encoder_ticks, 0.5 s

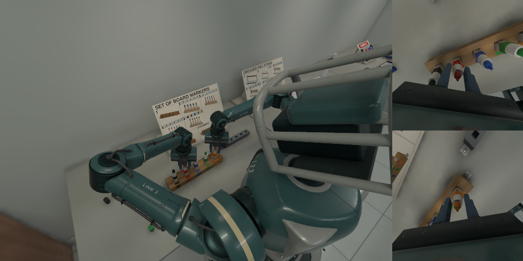R joints 90 26 -100 106 -93 81 -61, 406 -57 102, 0 0 -100, -62 -79 0, 30. L joints 103 34 -115 112 94 -70 40, 404 123 102, 0 0 -100, -57 -82 0, 30. Torso joints 389. Base. Camera -17 331 811, 59 -38 -71, -54 -84 0
3068,2341,915,3255,988,2967,1351,30,3219,2436,734,3322,3113,1257,2506,30,389,0,0,2048

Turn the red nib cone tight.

3072,2342,909,3255,990,2959,702,30,3217,2436,733,3321,3111,1258,2506,30,390,0,0,2048
